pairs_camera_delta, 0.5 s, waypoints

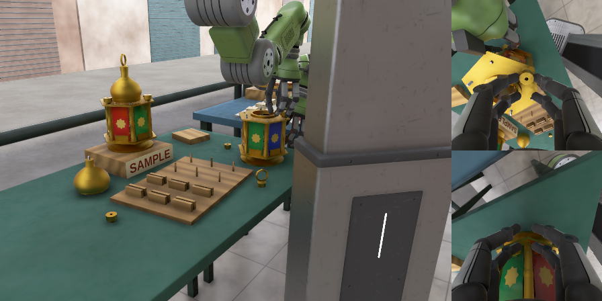R 190 -30 1211, -32 94 12, 54 29 -79, 17, tips 19 -17 147, 18 17 147, -18 16 147, -18 -17 147. L 157 -117 1087, -11 95 30, 37 32 -87, 20, tips 19 18 147, 18 -19 147, -18 -17 147, -18 17 146. Base. Camera 422, 0 -94 -34

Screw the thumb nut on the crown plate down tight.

R: position x=+1 y=+7 z=+1 rotation rx=+0.2 ry=+0.2 rz=-0.4 thumb thumb_x=+0 thumb_y=+0 thumb_z=+0 index index_x=+0 index_y=+0 index_z=+0 middle middle_x=+0 middle_y=+4 middle_z=+2 ring ring_x=+0 ring_y=-1 ring_z=+0 | L: position x=+0 y=-3 z=+12 rotation rx=-0.2 ry=+38.7 rz=+13.9 grip=-20 thumb thumb_x=+0 thumb_y=-28 thumb_z=-15 index index_x=+0 index_y=+39 index_z=-21 middle middle_x=+0 middle_y=+36 middle_z=-19 ring ring_x=+0 ring_y=-35 ring_z=-19 | base forward=+0 left=+0 turn_left=+0.0
